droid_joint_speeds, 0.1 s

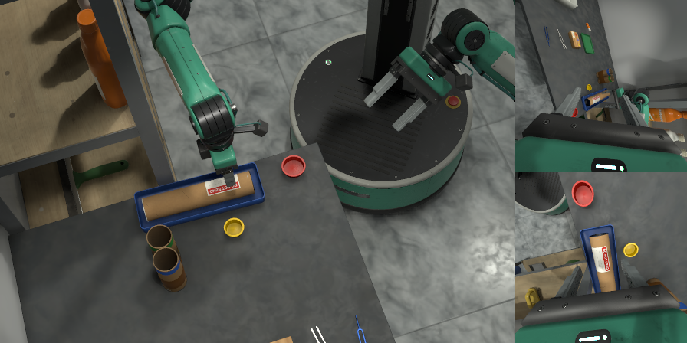R joints 70 27 -63 81 -109 103 -81, 677 -160 143, -2 3 -100, 79 62 0, 75. L joints 52 40 -30 135 -131 85 89, 555 144 360, 75 -44 -49, 5 -70 71, 76. Torso joints 652. Camera 1388 331 1789, -39 -23 -89, -39 92 -6

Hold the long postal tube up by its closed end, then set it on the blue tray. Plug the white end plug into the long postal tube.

done
